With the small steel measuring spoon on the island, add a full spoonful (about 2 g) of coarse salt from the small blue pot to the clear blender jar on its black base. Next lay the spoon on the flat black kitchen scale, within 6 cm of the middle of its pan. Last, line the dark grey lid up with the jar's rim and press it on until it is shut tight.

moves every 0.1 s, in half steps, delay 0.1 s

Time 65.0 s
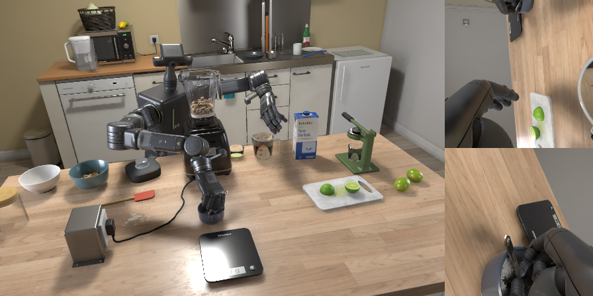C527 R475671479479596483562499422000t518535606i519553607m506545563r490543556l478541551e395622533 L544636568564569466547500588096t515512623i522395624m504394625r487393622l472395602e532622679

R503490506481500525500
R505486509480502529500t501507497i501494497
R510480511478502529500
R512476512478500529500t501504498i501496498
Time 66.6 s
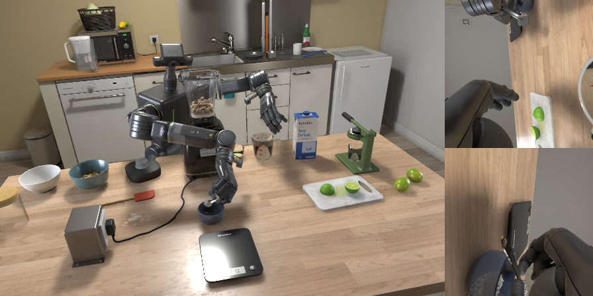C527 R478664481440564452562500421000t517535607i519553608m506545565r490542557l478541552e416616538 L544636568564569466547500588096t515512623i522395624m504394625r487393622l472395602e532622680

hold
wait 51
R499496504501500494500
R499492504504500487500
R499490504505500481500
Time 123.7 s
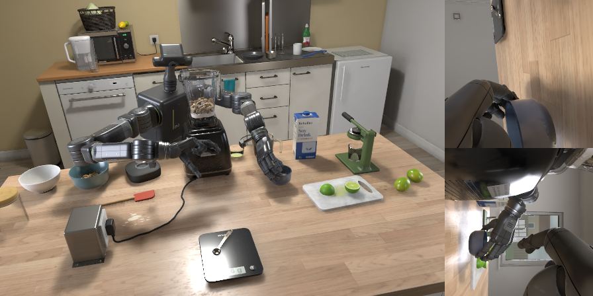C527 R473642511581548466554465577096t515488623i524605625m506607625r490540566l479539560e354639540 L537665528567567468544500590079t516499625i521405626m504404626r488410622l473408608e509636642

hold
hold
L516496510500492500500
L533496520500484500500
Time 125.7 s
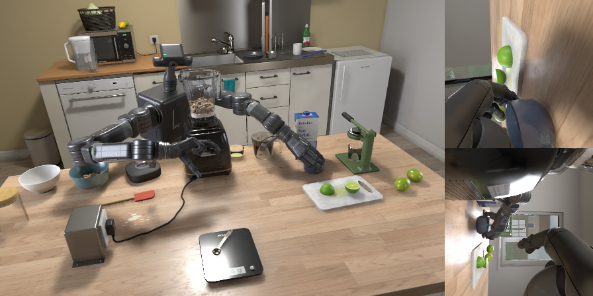C527 R473642511581548466554465577096t515488623i524605625m506607625r490540566l479539560e354639540 L575670550574567510486500599080t516499625i521405626m504404626r488410622l473408608e510637642

Lt500501500i500499500r500498500l500498500
Lt500501500i500498500m500498500r500497500l500498499
Lt500501500i500498500m500497500r500497500l500498499
Lt500505500i500495500m500494500r500493500l500493497
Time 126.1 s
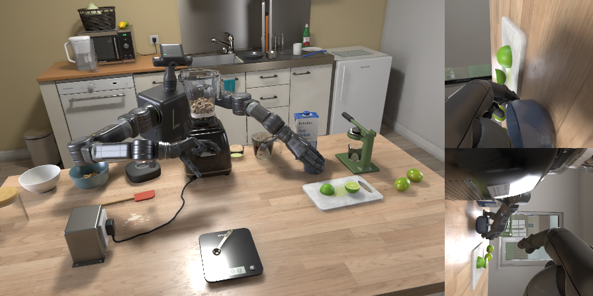C527 R473642511581548466554465577096t515488623i524605625m506607625r490540566l479539560e354639540 L575670549574567510486500599084t516502625i521403626m504403626r487408622l473407608e509637642

Lt500509499i500492499m500492500r500489500l500491496
hold
Lt500505499r500492500l499493496
hold
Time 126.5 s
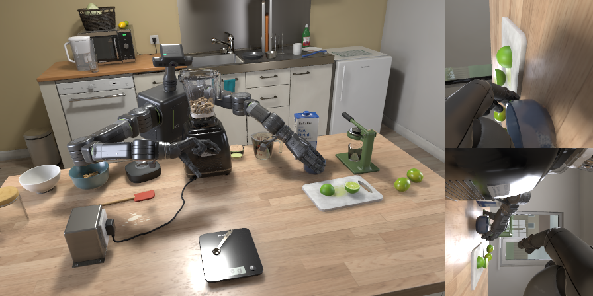C527 R473642511581548466554465577096t515488623i524605625m506607625r490540566l479539560e354639540 L575670549574567510486500599096t516510624i521396625m504394626r487397622l473400604e509637642

hold
hold
hold
R492496503508504501500t500505501i500494501m500494500 L497488505
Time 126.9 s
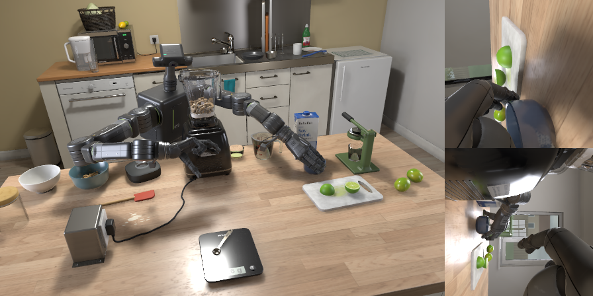C527 R473642511581548466554465577096t515488623i524605625m506607625r490540566l479539560e354639540 L575670549574567510486500599096t515512623i521396625m504394626r487393622l473398604e509637642

R484498502516508502500t500511501i500488501m500489500 L493476505
R480498501522512501500t500511501m500488500 L486460504e496474501
R478498501529512502500t500512500i500494499m500488500 L480446505
R478498501533512504500t500505500m500495500 L465428507498496498500
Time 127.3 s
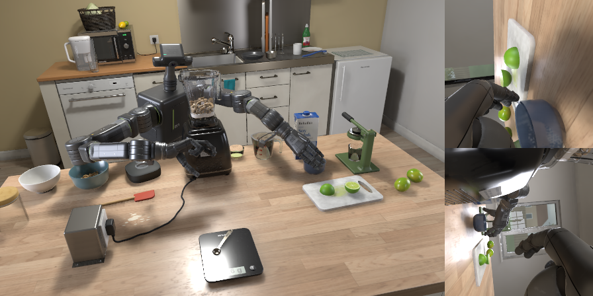C527 R470642511578554468559455567080t515499624i523592626m506595625r490540566l479539560e351639542 L573664549574567510486500599096t516512623i521396625m504394626r487393622l473398604e510634642

R478500501533514505500t500505500i500498500m500495500 L450420515496492499500
R478500503535514505500t500502500i500497500 L439418523494490499500
R479498507535512503500 L434424531494490499500
R481498509535510505500t500504500i500501500 L440428545e519448538
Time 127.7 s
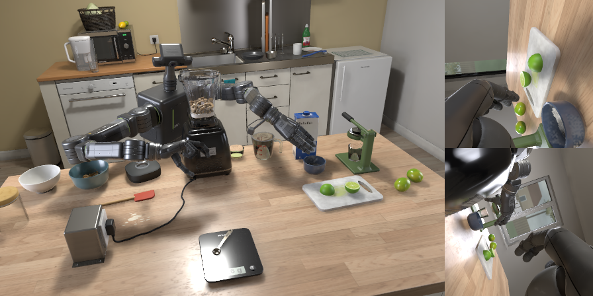C527 R465643511573564476566442547070t515505624i523590626m506589625r490540566l479539560e348639544 L562648552574566512481504598096t516512623i521396625m504394626r487393622l473398604e513624647

R481498509535508505500t500509500i500498500m500496500r500500498l500500498 L449430558502500502500e523448549
R481496511535508505500t500501500i500501500m500499500r499500500l501500500 L459436568505506503500e528452559
R480496515535506507500t500497500i500498500l500500501 L465446569506508503500
R480492519536506509500m500502500r500500501l500500501 L472454560506508501500
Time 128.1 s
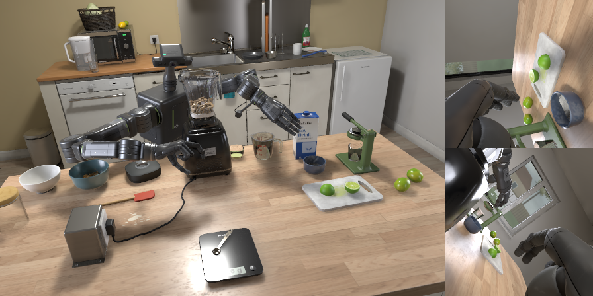C527 R461644513570571488571435529062t515510624i523589626m506586625r490540565l479539559e345639546 L552635563574566512482503598096t516512623i521396625m504394626r487393622l473398604e519613659

R478494519536504509500 L476466544504506501500
R475494522536502509500 L485480524
R473492524534502511500 L495494509
R472492528532502516500
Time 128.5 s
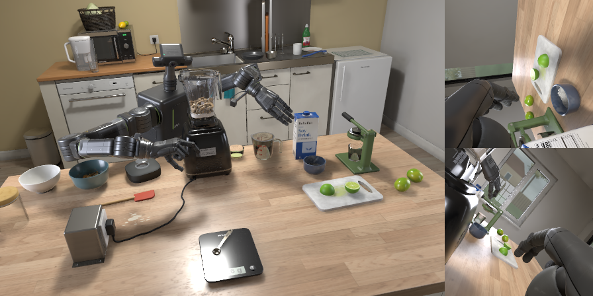C527 R455643518564577508576436507068t515506624i523588626m506588625r490540566l478539560e342638548 L547628572574567510486501599096t516512623i521396625m504394626r487393622l473398604e522609667

R470490532533500518500
R465488535533498518500 L499496504
R461488536531498520500
R455492539528498524500e487504510
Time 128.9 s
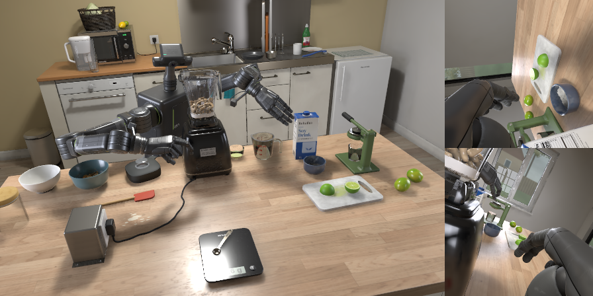C527 R449642524555580525583445494068t515506624i523588626m506588625r490540566l479539560e339637551 L547628572574567511486500599096t516512623i521396625m504394626r487393622l473398604e522609667

R451494539526500527500
R447492538524500529500
R443498540523496531500
R434504546522494527500
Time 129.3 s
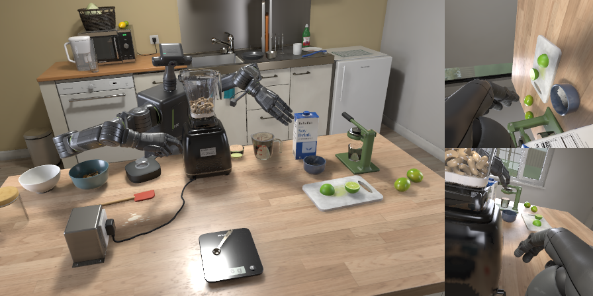C527 R436641534536583543593467484068t515506624i523588626m506588625r490540566l479539560e336637554 L547628572574567511486500599096t516512623i521396625m504394626r487393622l473398604e522608667

R425512553524490525500
R419520556527486520500
R419526558529486516500
R423526557528486514500
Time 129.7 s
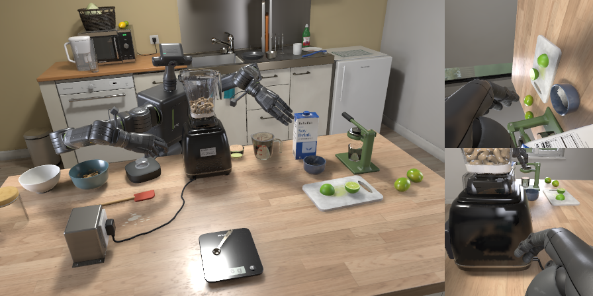C527 R418644545518577561598487487068t515506624i523588626m506588625r490540566l479539560e329636561 L547628572574567511486500599096t516512623i521396625m504394626r487393622l473398604e522608667

R429524554526486515500
R442520544522486511500
R454516535517490508500e485506524
R474508520509494505500e492506513
